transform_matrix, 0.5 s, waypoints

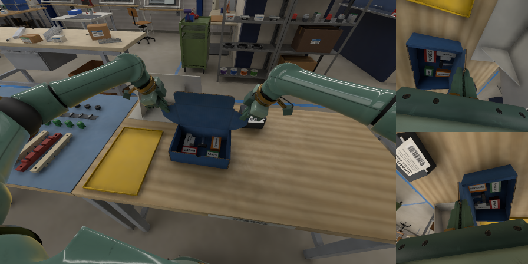R 609 -19 1049, 26 33 -91, -96 -1 -28, 2. L 572 289 1047, 32 -28 -91, 94 20 27, 2. Base. Head 17 46. Camera 129 23 1426, 67 20 -72, 28 -96 0
right matrix: 0.104 -0.961 0.256 0.609 -0.942 -0.013 0.335 -0.019 -0.319 -0.276 -0.907 1.049; gripper: 0.002
left matrix: -0.107 0.940 0.323 0.572 0.940 0.201 -0.275 0.289 -0.324 0.274 -0.905 1.047; gripper: 0.002
base: 0.000 0.000 0.000
head: 0.289 0.802

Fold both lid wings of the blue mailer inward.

right matrix: -0.490 -0.726 0.483 0.552 -0.711 0.653 0.262 -0.010 -0.505 -0.215 -0.836 1.032; gripper: 0.004
left matrix: -0.638 0.566 0.522 0.518 0.582 0.798 -0.154 0.269 -0.504 0.205 -0.839 1.031; gripper: 0.004
